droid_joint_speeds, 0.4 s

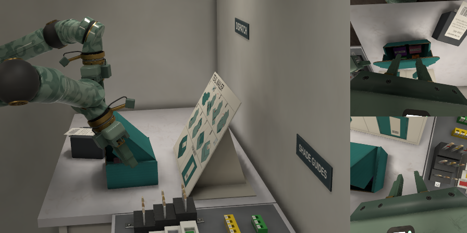R joints 131 47 -126 119 -127 71 39, 536 -225 116, 47 -1 -88, 28 -95 15, 30. L joints 121 11 -91 87 145 -115 92, 481 -1 225, 5 0 -100, 38 92 2, 40. Torso joints 267. Base. Camera 388 -1550 610, 20 94 -27, 98 -21 -3

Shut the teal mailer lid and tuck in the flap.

[-0.14, -0.29, 0.02, -0.85, 0.60, -0.17, -1.94, 0.73, -0.10, 0.11, -0.05, 0.42, -0.30, 0.25, 0.22, 0.64, 0.005, 0.000, 0.000, 0.000]
